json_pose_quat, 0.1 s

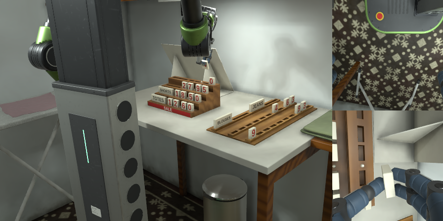R 618 40 1079, 52 20 -83, 85 -10 52, 5, tips 0 -10 144, 12 12 147, -12 12 146. L 92 221 773, 2 0 -100, -100 9 -2, 126, tips 0 75 145, 12 -74 147, -12 -74 147. Base. Camera -773 -784 1398, 75 58 -33, 59 -80 -7
{"right": {"position": [0.618, 0.040, 1.079], "rotation": [0.116, 0.690, 0.662, 0.269], "gripper": 0.005, "thumb": [0.000, -0.010, 0.144], "index": [0.012, 0.012, 0.147], "middle": [-0.012, 0.012, 0.146]}, "left": {"position": [0.092, 0.221, 0.773], "rotation": [0.007, -0.673, 0.739, -0.010], "gripper": 0.126, "thumb": [0.000, 0.075, 0.145], "index": [0.012, -0.074, 0.147], "middle": [-0.012, -0.074, 0.147]}, "base": [0.000, 0.000, 0.000]}

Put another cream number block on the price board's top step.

{"right": {"position": [0.620, 0.084, 1.057], "rotation": [0.095, 0.746, 0.616, 0.233], "gripper": 0.000, "thumb": [0.000, 0.016, 0.129], "index": [0.012, -0.013, 0.134], "middle": [-0.012, -0.012, 0.134]}, "left": {"position": [0.092, 0.222, 0.773]}}
